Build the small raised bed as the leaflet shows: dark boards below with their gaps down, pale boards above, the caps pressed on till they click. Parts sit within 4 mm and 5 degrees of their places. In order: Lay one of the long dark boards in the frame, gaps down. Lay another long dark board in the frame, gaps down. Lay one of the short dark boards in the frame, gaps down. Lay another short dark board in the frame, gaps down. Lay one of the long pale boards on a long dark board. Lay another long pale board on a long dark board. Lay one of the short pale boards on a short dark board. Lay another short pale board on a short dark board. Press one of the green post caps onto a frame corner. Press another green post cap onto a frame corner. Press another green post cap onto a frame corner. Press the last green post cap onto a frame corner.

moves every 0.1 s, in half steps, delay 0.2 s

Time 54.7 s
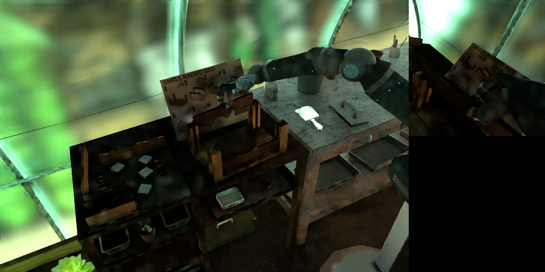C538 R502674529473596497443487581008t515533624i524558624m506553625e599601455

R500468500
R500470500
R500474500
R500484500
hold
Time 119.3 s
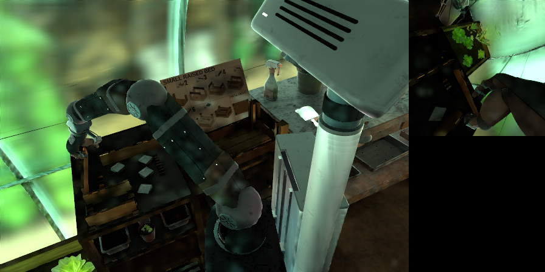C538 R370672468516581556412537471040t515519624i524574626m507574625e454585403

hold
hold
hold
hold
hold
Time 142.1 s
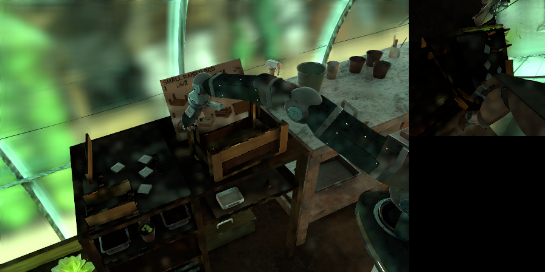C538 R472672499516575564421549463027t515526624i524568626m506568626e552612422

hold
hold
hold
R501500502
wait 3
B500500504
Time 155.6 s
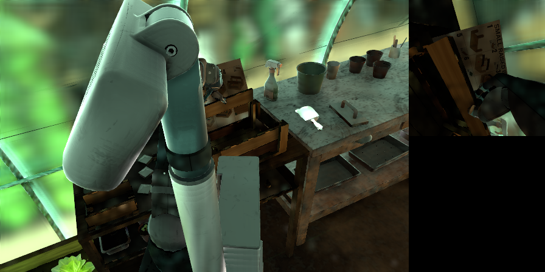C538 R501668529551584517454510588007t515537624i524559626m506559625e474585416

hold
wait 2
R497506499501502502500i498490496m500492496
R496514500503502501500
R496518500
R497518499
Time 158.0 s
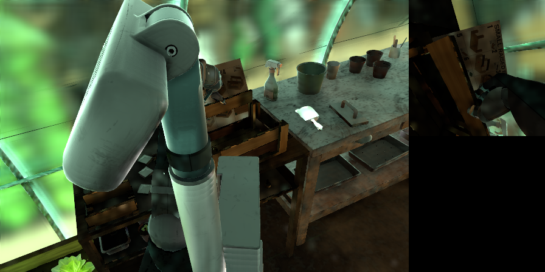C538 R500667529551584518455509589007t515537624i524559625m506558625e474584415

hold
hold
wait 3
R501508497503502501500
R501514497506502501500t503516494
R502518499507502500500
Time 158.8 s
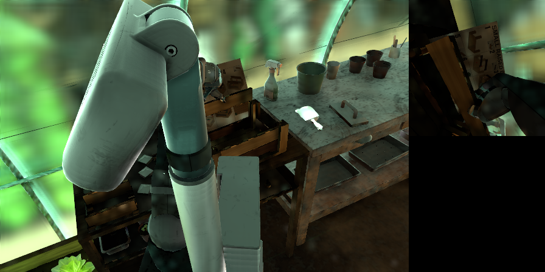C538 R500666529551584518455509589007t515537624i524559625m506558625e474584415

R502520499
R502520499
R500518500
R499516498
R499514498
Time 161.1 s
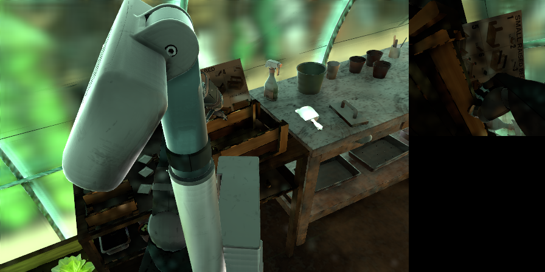C538 R500689529551584520456505590007t515537624i524559625m506558624e475591422

Rt501504499i499498499m500498499
Rt500499500i500501500m500501500
R500500500t500497500i501503500m500503500
Rt500495500i500505500m500505500
Rt500486500i500513500m500514500
Rt500488500i500510500m500510500
Rt500492500
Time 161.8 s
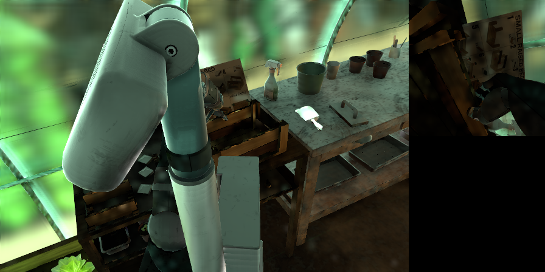C538 R500689529551584520456505590021t515530624i524566626m507566625e475591422

hold
hold
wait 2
R500494500
R500476500
R497456499
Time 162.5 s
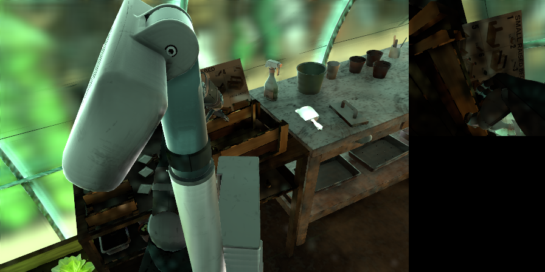C538 R500689529551584520456505590035t515522624i524572626m507572625e475591422

R487446494501506509500
R473446491503514517500
R465460489505520523500
R461478486505522527500
R458490486506524529500
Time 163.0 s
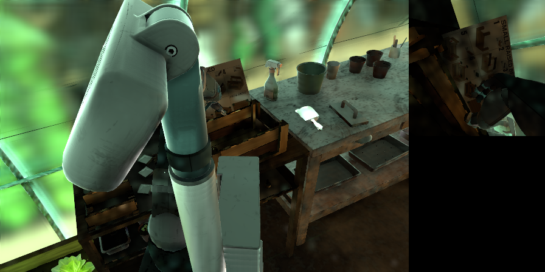C538 R496677527545587519462500592035t515522624i524572626m507572625e473585416

R457492487506524529500
R457492487503522528500
R458494486503522528500
R457494487504524530500
R457496484504522530500
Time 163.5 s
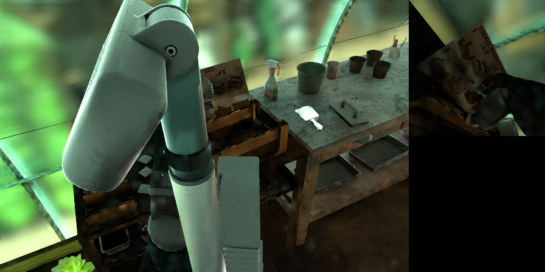C538 R485675523524596515484489598035t515522624i524572626m507572625e470581412

R458496486503522528500
R458496486503522528500
R456498485503522528500
R456496485504522530500
R456496485502522529500
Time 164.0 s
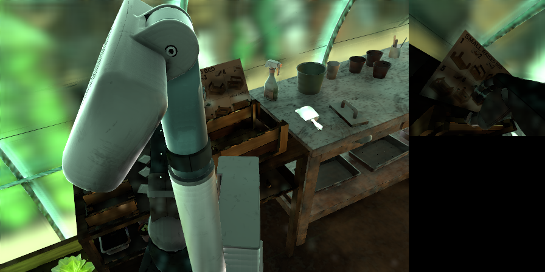C538 R471674519499599517512484598035t515522624i524572626m507572625e467578408

R457496484502522529500
R457496484502522529500
R455498483502522529500
R456498485502520529500
R458496486502520529500
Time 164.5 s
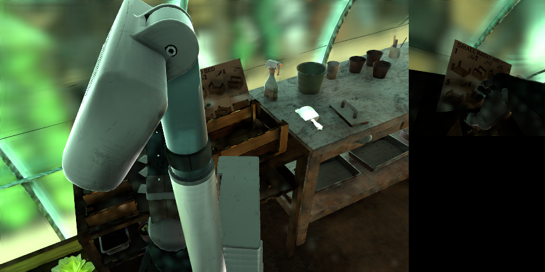C538 R460673515477595521533488594035t515522624i524572626m507572625e464575405

R466498486500516523500
R476500491501510516500
R486500497
R494500499499502503500
hold
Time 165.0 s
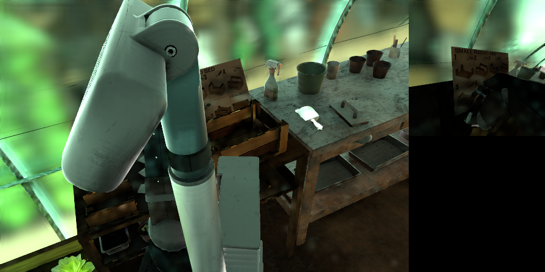C538 R451672512462589526548495588035t515522624i524572626m507572625e462574403

hold
B500500501
B498500506
B495500515
B490500526
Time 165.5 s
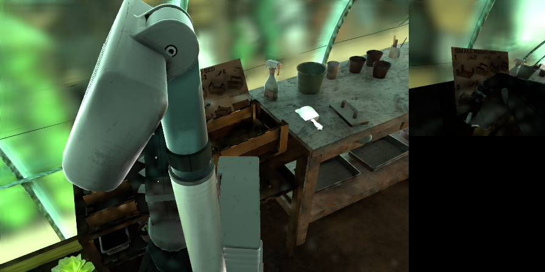C538 R449672512461589525548496588035t515522624i524572626m507572625e462574403

R500498500 B487500537
B483499547
B480499556
R499500498 B477499563
R500500500 B475498569
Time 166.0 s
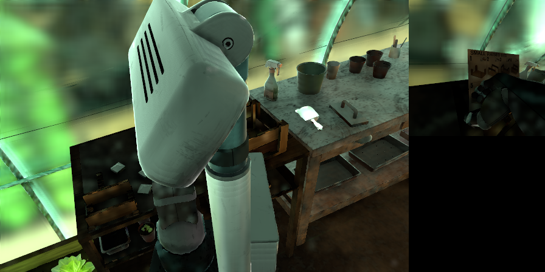C538 R433672505457589519532496595035t515522624i524572626m507572625e463574399

B473498575
B472498578
R500500500 B471498579
B471498580
B471498580
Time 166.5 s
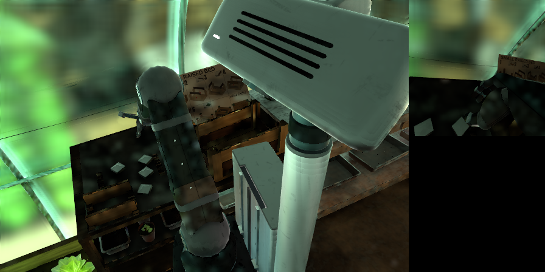C538 R407672486454589506504496600035t515522624i524572626m507572625e466574394

B472498578
B474498573
B475498568
B478498560
R500500500 B481499552
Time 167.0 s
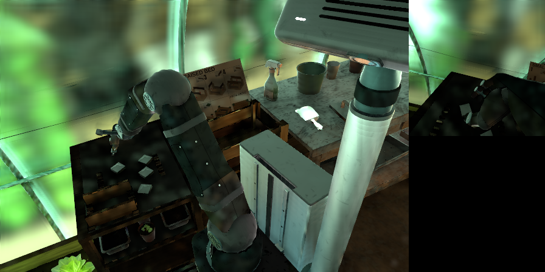C538 R390672464454589494479496598035t515522624i524572626m507572625e470574389

B484499543
B487499534
R500500500 B491499524
B496499513
R500500500
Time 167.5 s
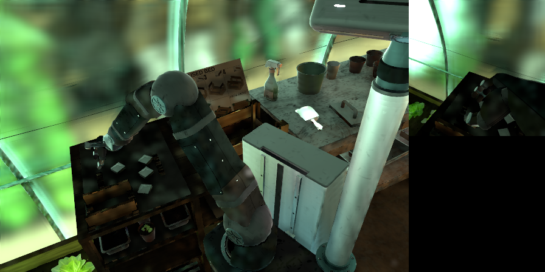C538 R383672450455589487465496593035t515522624i524572626m507572625e474574387

hold
hold
R500514500 B500500500
R499534498
R496556498
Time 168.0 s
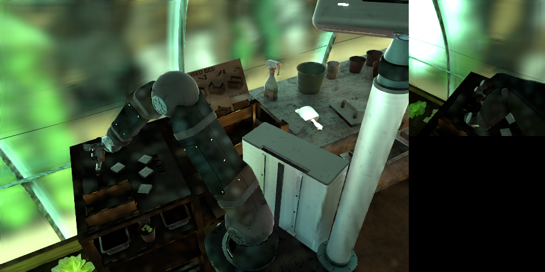C538 R383673449455589487464496593035t515522624i524572626m507572625e473574387

R496572498500498500500
R495580496
R496578498
R499560498
R500540500
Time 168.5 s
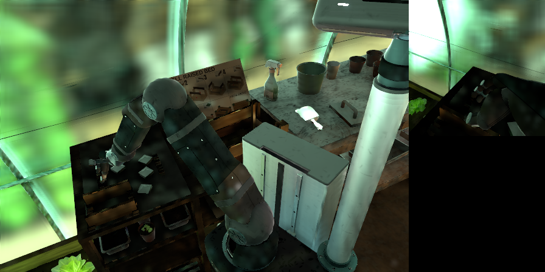C538 R382691448456589487463496593035t515522624i524572626m507572625e465582394

R502520499
hold
hold
R500500500
hold
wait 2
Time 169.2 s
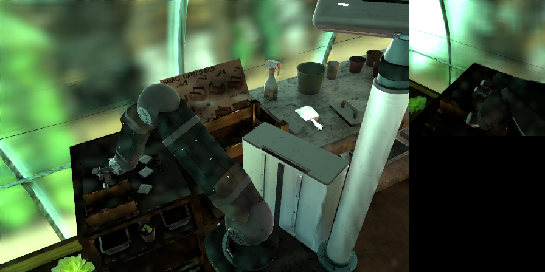C538 R382697448456589487463496593035t515522624i524572626m507572625e462584395

R500516500t500505501i500494500m500496501
R500530500t500505501
R500534500t500505500i500495500m500495500
R500532500t500504499m500498499
R500528500t501509498i499495499m499496499
R500526500t500501500i500499500m500499500
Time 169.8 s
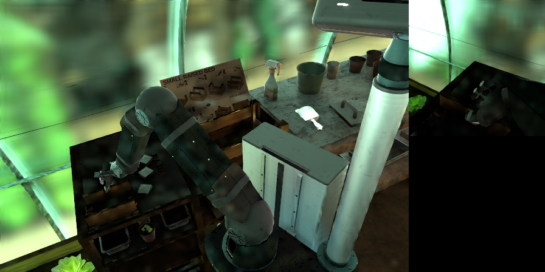C538 R382702448456589486463496593025t515527625i524566626m507567625e459588398

R500516500
hold
hold
hold
Rt500505500i500494500m500495500
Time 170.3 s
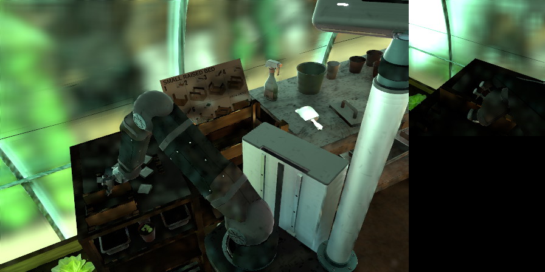C538 R382707448456589487463496593021t515529624i524565626m507565625e458590399

hold
Rt500505500i500494500m500495500
Rt500505500i500494500m500495500
Rt500505500i500494500m500495500
Rt500500499i499499499m500495500
Rt500505498i499496498m500499499
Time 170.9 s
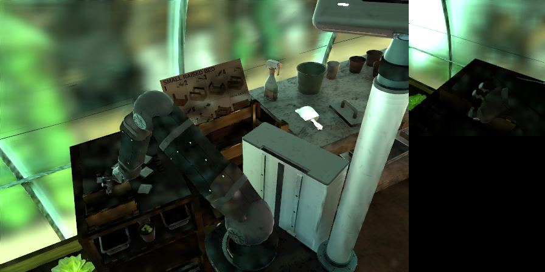C538 R382707448456589487463496593010t515534625i525558626m507559625e458590399

Rt501513496i498493498m499497498
Rt502519494i498491497m499494497
Rt502520493i498490496m499493496
Ri498489496
hold
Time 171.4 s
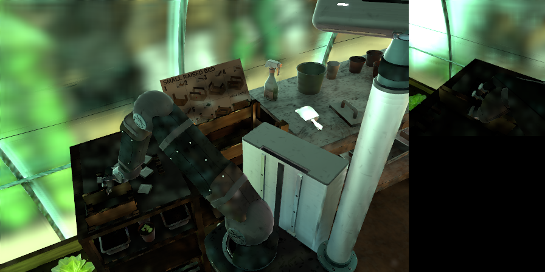C538 R382707448456589487463496593007t515535624i524557626m506557625e458590399

hold
R500476500
R500448500
R500418500
R497400499
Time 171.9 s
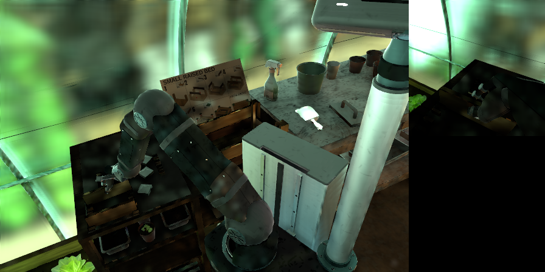C538 R382700448455589487463496593007t515535624i524556626m506557625e460587397

R486392504499500498500
R475392509
R466394514497500499500
R463400516497500499500
R468420513
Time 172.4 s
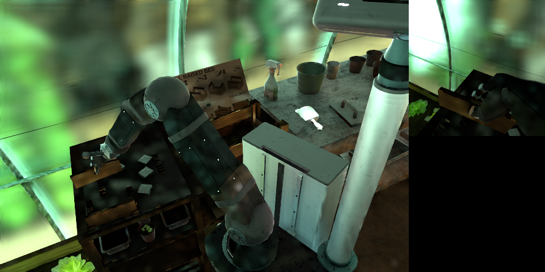C538 R377674450456589485463497593007t515535624i524556626m506558625e469577389

R476446507499498498500
R486472504
hold
hold
hold
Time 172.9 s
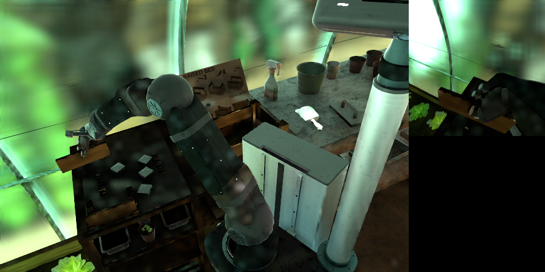C538 R372662452457589484463498593007t515535624i524556626m506558625e470576388

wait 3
R500498500 B503500495
B514500482
B528499464
R496502498500502500500 B539498449
B546498441
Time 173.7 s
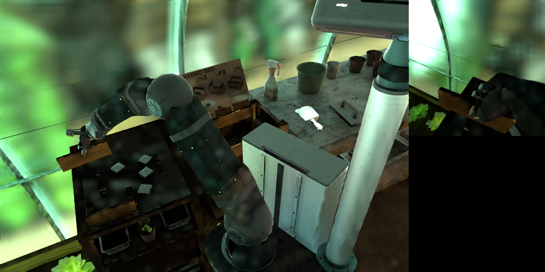C538 R373661455456589486466498594007t515535624i524556626m506558625e467575387

R502500503 B547498440
B542498445
B532499457
B518499477
R503498501 B506500491
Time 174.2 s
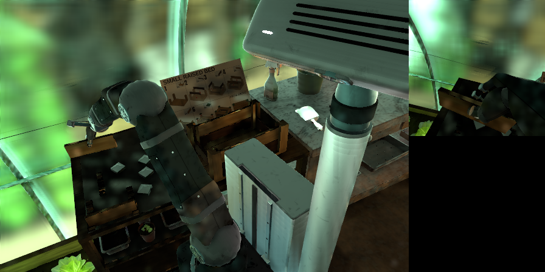C538 R375662470454589495487498599007t515535624i524556626m506558625e454576384

R502498499 B501500493
R499498498500500500500 B502500485
B504500474
R500500500 B506500466
B507499459
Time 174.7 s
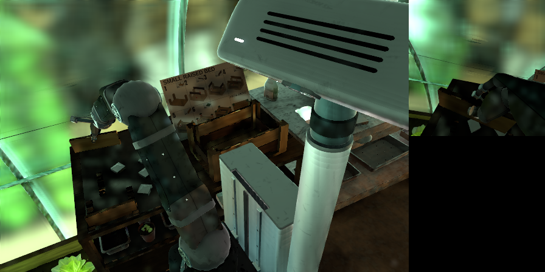C538 R379662476454589498493499600007t515535624i524556626m506558625e453576385

B508499452
R500500500 B509499445
B511499439
B512499434
B512499430
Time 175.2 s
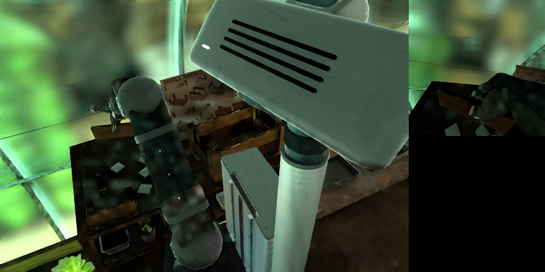C538 R398662492454589506510498600007t515535624i524556626m506558625e456576390

B513499425
R503500501 B514499422
B514499419
B514498417
B514498416
